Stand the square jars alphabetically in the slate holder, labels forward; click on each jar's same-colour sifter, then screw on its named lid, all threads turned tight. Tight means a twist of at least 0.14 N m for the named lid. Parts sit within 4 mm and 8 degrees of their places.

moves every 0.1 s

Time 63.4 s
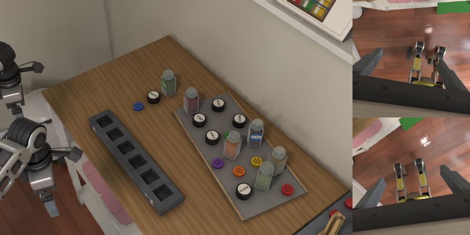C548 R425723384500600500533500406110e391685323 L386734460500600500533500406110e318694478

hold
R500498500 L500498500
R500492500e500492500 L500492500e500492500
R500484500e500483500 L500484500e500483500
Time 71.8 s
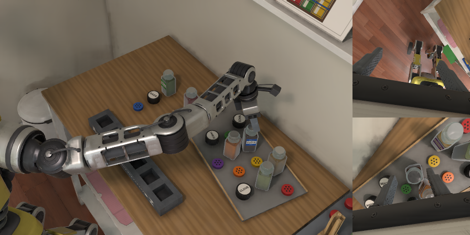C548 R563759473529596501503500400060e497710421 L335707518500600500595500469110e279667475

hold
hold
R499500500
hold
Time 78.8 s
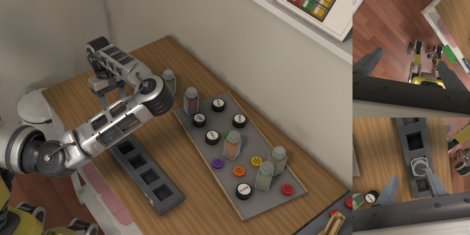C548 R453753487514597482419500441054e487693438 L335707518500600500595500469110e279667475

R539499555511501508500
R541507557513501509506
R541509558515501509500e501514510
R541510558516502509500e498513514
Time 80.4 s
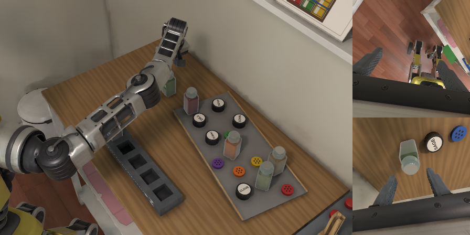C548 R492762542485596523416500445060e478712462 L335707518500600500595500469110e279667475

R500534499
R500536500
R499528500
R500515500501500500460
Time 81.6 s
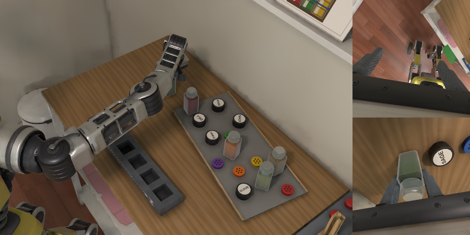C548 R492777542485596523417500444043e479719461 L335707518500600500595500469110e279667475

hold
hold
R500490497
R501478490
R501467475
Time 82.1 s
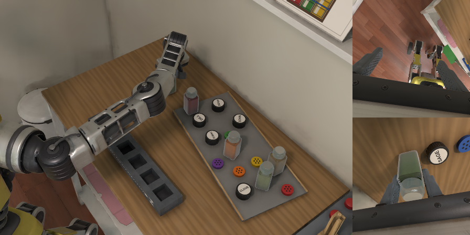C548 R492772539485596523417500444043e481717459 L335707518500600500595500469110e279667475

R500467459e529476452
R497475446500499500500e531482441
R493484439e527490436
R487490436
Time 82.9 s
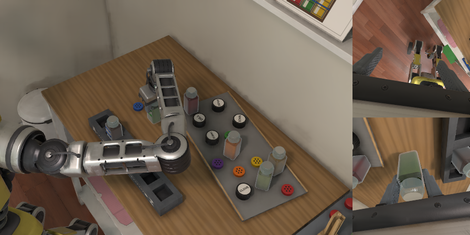C548 R479761490485596524418501442043e498714408 L335707518500600500595500469110e279667475

R460498444
R459500452499499500500
R460502459
R467504470
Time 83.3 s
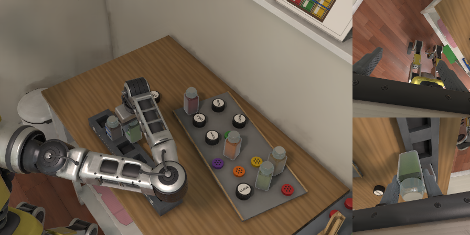C548 R464761472485596523419501441043e496722392 L335707518500600500595500469110e279667475

R476506479
R487505489
hold
hold
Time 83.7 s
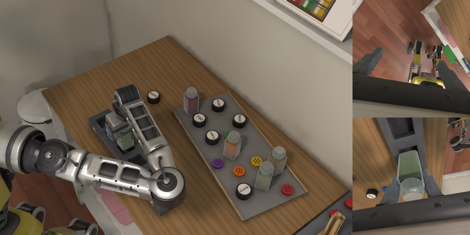C548 R458763466484596523419501441043e495724389 L335707518500600500595500469110e279667475

R500499500
R500500500
R499503501
R499508501
R499512501
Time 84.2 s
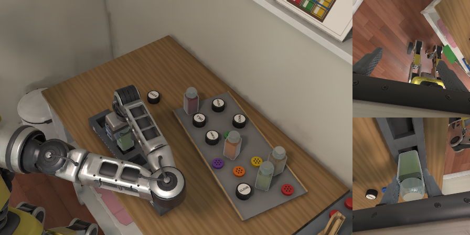C548 R458764466484596523419501441043e496724389 L335707518500600500595500469110e279667475

R499515500
R500516500
R500517500
R500514500
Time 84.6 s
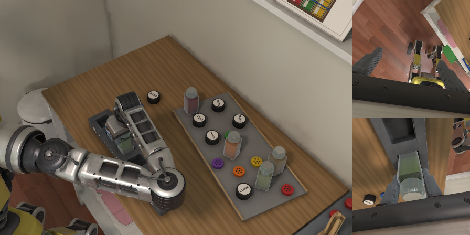C548 R457770467484596522419500441043e495724388 L335707518500600500595500469110e279667475

R500509500
R500504500
hold
hold
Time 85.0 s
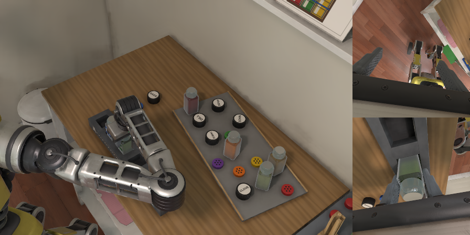C548 R457774467484596523419500441043e495725388 L335707518500600500595500469110e279667475

hold
R500499500500500500511
hold
hold
hold
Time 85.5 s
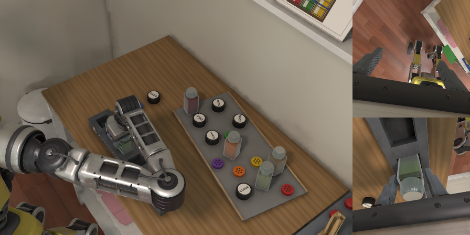C548 R457774467484596523419500441054e495725388 L335707518500600500595500469110e279667475

R500495500
R500482500
R501467500
R504453500500501500500
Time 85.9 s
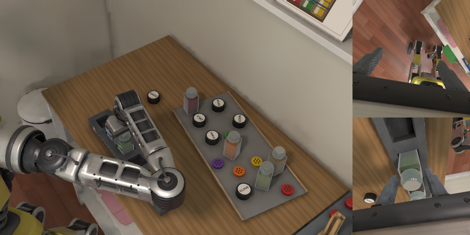C548 R458766467484596523419501441054e495724389 L335707518500600500595500469110e279667475

R517452498500504501500
R539463495500510501500
R558478493501517501500e494514483 Le500500501
R568493491501523501500e492518481
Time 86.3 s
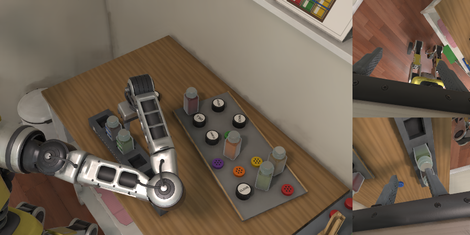C548 R472750465486596526412500453054e494725386 L335707518500600500595500469110e279667475

R571502491502527501500e492517483
R573506491502530500500e493512486
R574506491502533499506e495509490
R574505491502535499500
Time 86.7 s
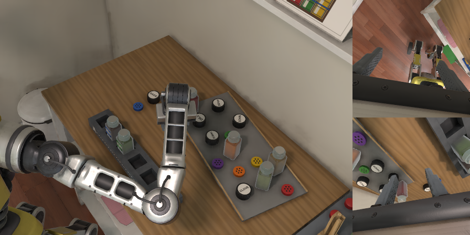C548 R503751461498595532400499494060e492731380 L335707518500600500595500469110e279667475

R574506490502535499500
R574505490502535498500
R574505489502535498500
R574505489502535498500
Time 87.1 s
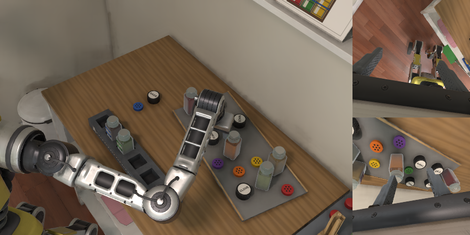C548 R529753458512594533407499537060e492729381 L335707518500600500595500469110e279667475

R574505488502533497500
R574505488502531496500
R570505488501527497500
R563506490500522497500
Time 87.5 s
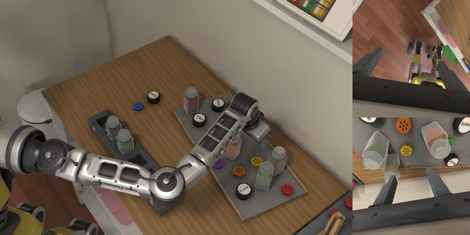C548 R564755452529592525437499578060e496722391 L335707518500600500595500469110e279667475

R553507491500516497500
R540510493500511498500e504487534
R526511495500507498500e503490525
R513505498
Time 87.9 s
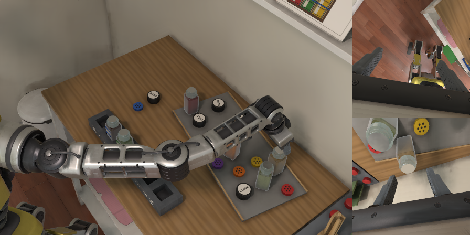C548 R580758450534592520451499587060e498716405 L335707518500600500595500469110e279667475

hold
R501500499
R501501499
R501505499
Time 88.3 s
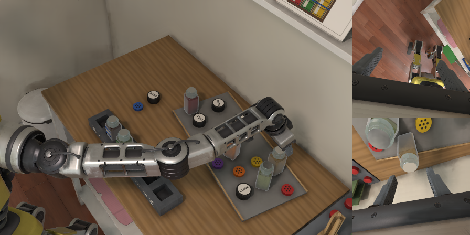C548 R582759450536591520452500588060e498716406 L335707518500600500595500469110e279667475

R499514499499499500500
R498526499499498500500
R500535500
R500535500
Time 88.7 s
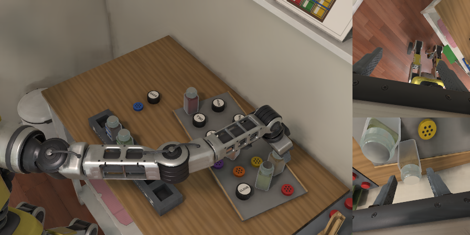C548 R581769449535591519451501587060e498719404 L335707518500600500595500469110e279667475

R500524500
R500512499501500500460
R500504500501500500460
R500501500500500500460
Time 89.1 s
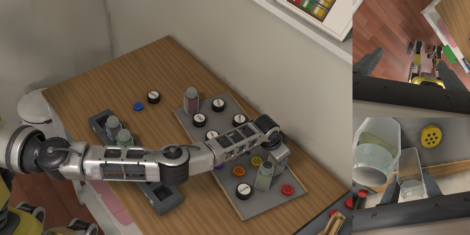C548 R581775449536591520451500587043e498721404 L335707518500600500595500469110e279667475

R500501500500500500490
R500501500500500500490
R500501500500500500490
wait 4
R500488500
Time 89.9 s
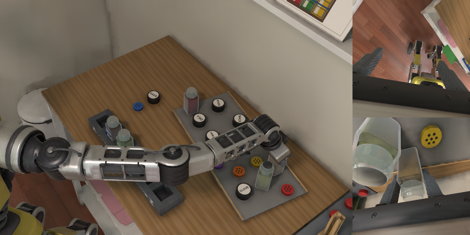C548 R581775449536591520451500587044e498721404 L335707518500600500595500469110e279667475

R499474500
R494457503500499500500
R486448505500497500500
R471447510500494500500
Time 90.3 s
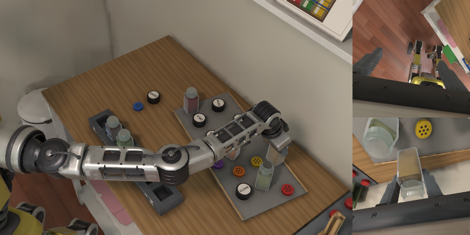C548 R579760450535591521449500586044e498718402 L335707518500600500595500469110e279667475

R457453515500491500500
R445465519500486500500
R438478522500482501500
R434488523500479501500
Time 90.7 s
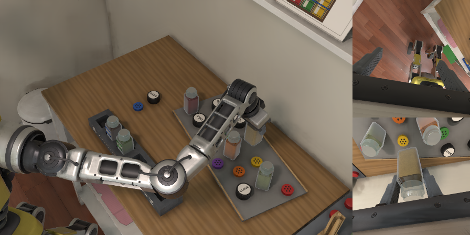C548 R557744458531591527434501575044e496721392 L335707518500600500595500469110e279667475

R432493523500476501500
R431495523500475501500
R430495523500473501500
R429495524500472501500
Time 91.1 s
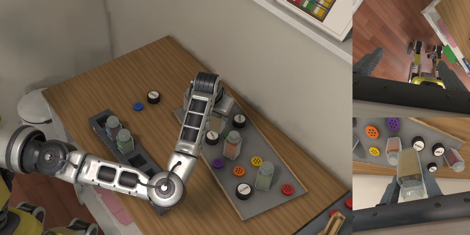C548 R528742467520591536412501547044e495724387 L335707518500600500595500469110e279667475

R429495523500471501500
R430495523499471501500
R430495522499471501500
R429496522500471501500
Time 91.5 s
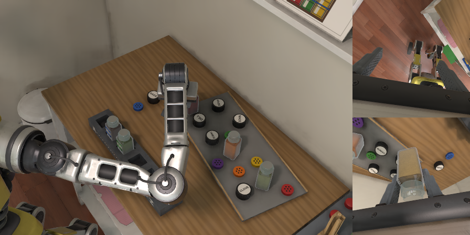C548 R503740476506592540401501513044e496722390 L335707518500600500595500469110e279667475

R429495522501472501500e504485521
R430495522500473501500e503479526
R430496522500475500500e502473531
R430498521500477500500
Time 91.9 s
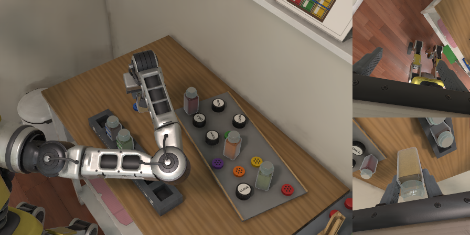C548 R470738486488592538405501469044e497713401 L335707518500600500595500469110e279667475

R431504520500478501500
R435517519500482501500
R443530517500486501500
R458542512500490501500
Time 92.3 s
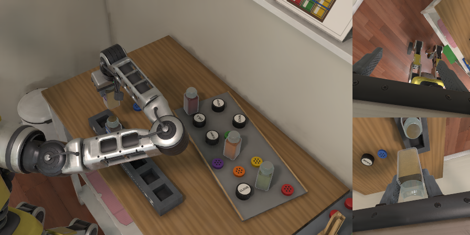C548 R443744494479592534416501446044e496705417 L335707518500600500595500469110e279667475

R474547507500494501500e499504519
R488542502e500507510
R495531500e501509505
R499517500e502506500
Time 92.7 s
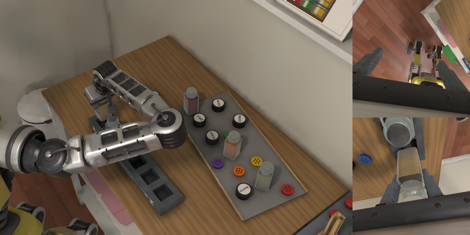C548 R436761496477592533419500441044e496708423 L335707518500600500595500469110e279667475

R500506500e500501500
hold
hold
R500504500
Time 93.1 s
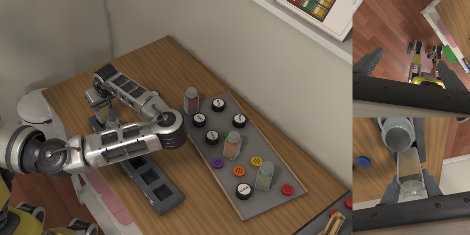C548 R436763496477592533419500441044e496708423 L335707518500600500595500469110e279667475

R500509500
R500514500
R500516500
R500517500
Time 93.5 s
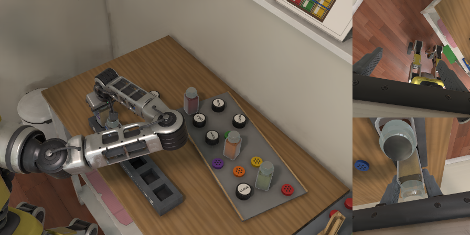C548 R436768496476592532419500441044e496710424 L335707518500600500595500469110e279667475

R499517500
R500513500
R500508500
hold
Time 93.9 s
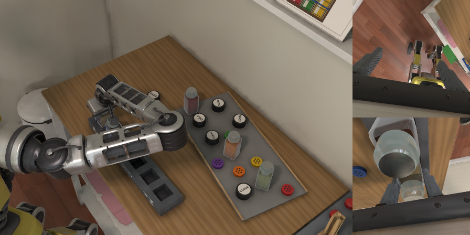C548 R436774496476592533419500441044e496712425 L335707518500600500595500469110e279667475

R500501500
hold
hold
R500501500500500500510
hold
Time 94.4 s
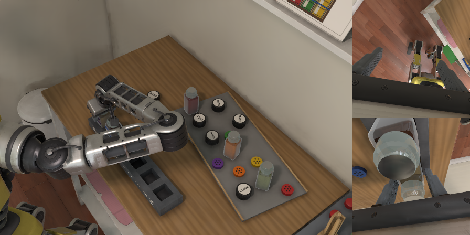C548 R436774496477591533419500441054e497712425 L335707518500600500595500469110e279667475

hold
hold
R500493500
R500481500
R501466499
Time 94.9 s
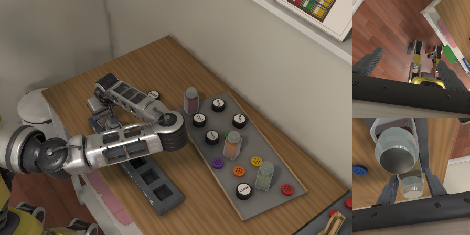C548 R436771496476591533419500441054e496711424 L335707518500600500595500469110e279667475

R504453498500501500500e499484490
R516452492499505500500
R534461482498512499500
R549477473497519499500
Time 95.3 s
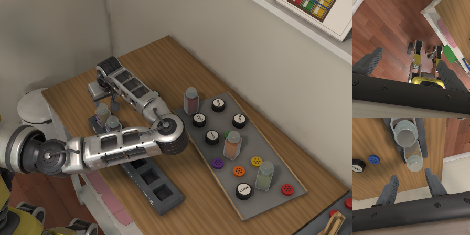C548 R444752492480592534414500449054e497708415 L335707518500600500595500469110e279667475

R557491468496525499500
R561500466495530498500
R563503465494534498500
R563503464493537499500
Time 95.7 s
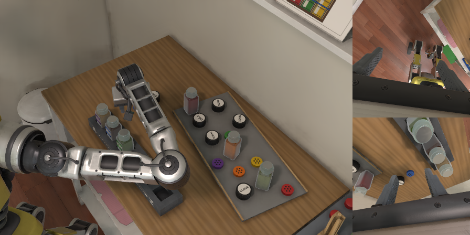C548 R468750478495594533401499488054e497719396 L335707518500600500595500469110e279667475

R563503463493539500500
R562503463492541501506
R562503463492543502500e493515483
R561503463493543502500e495512489
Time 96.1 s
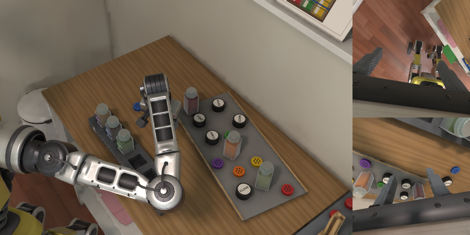C548 R495751463509597522411499545060e494726385 L335707518500600500595500469110e279667475

R561503463494543503500e496509492
R560503462494543504500e497505494
R560503462495543505500e499502498
R559503463496541505500
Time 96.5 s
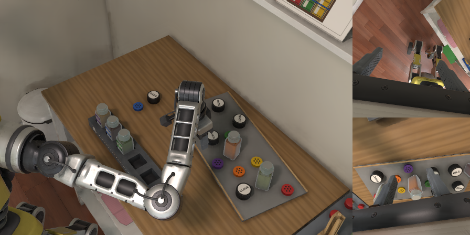C548 R520751447511599507454499589060e493729382 L335707518500600500595500469110e279667475

R559503464497539505500
R559502464498537505500
R559502464498534505500
R555502467499529504500
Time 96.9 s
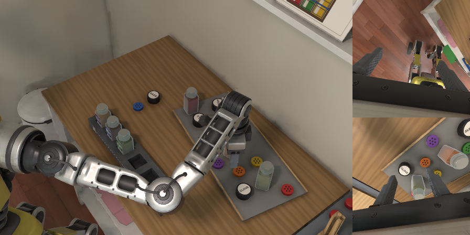C548 R544752432503600501505499600060e494725386 L335707518500600500595500469110e279667475

R549503471499523502500
R541505476499518501500
R531509482499512500500
R521510487499507499500
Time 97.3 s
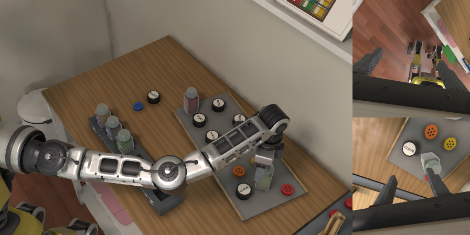C548 R561754422499600501532500595060e497719396 L335707518500600500595500469110e279667475

R511506493499504499500
hold
hold
hold
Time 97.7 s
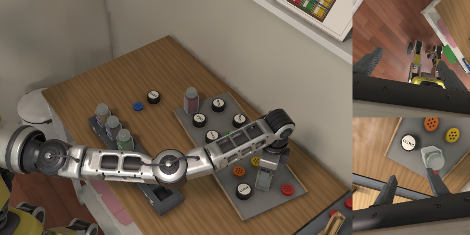C548 R564756421499600500535500594060e497718399 L335707518500600500595500469110e279667475

hold
hold
R501500499
hold
hold
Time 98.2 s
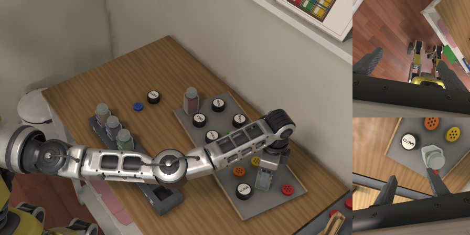C548 R564756420500600500535500594060e497718399 L335707518500600500595500469110e279667475

hold
R503501507499500498500
R506501516499500496500
R510502527497501493500
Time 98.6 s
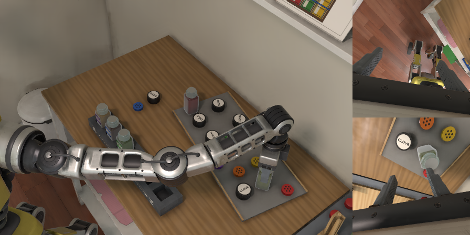C548 R566756425504600499535500594060e498717400 L335707518500600500595500469110e279667475

R512503532496502491500e500493516
R510507526497501492500
R506509515
R503507506
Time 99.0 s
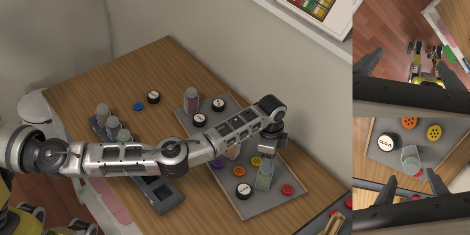C548 R569759434512599495537500593060e498716406 L335707518500600500595500469110e279667475

hold
R500500500500500499500
hold
hold
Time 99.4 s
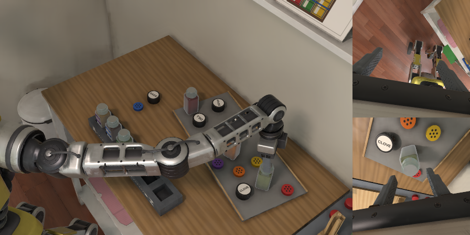C548 R569759434513599495537500593060e498716406 L335707518500600500595500469110e279667475

R499510500500499500500
R499522500500498501500
R499533499500498501500
R500536500
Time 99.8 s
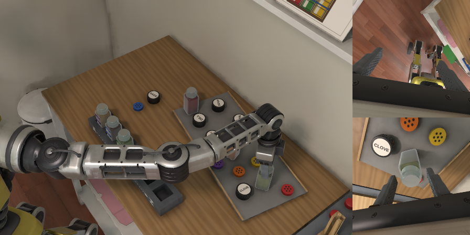C548 R569770434513599495534501594060e498718404 L335707518500600500595500469110e279667475

R500527500
R500515500501500500460
R500506500501500500460
R500501500500500500460
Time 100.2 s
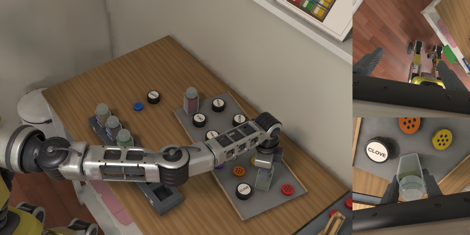C548 R569776434513599495534500594043e498720403 L335707518500600500595500469110e279667475

R500500500500500500490
R500500500500500500490
R500500500500500500490
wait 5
R498488500500499500500
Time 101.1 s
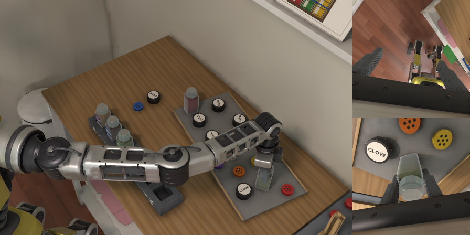C548 R569776434513599495535500594043e498720403 L335707518500600500595500469110e279667475

R494475501500496500500
R483465502500485500500
R471462501500474500500
R462470501500462500500
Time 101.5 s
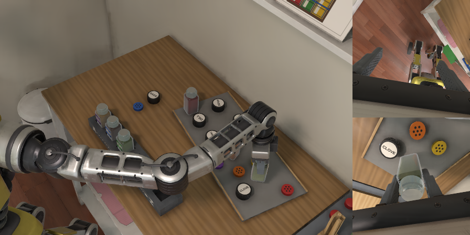C548 R562763435514599498514500599043e497721395 L335707518500600500595500469110e279667475

R458481502500453500500
R459490503500449500500e489518472
R461495503500448501500e491518479
R463499503500447501500
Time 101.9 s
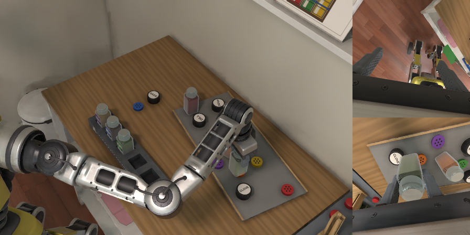C548 R545757436512599508446500584043e493728382 L335707518500600500595500469110e279667475

R464501503500447501500
R465501502500448501500
R466501502500448501500
R467502501500448501500
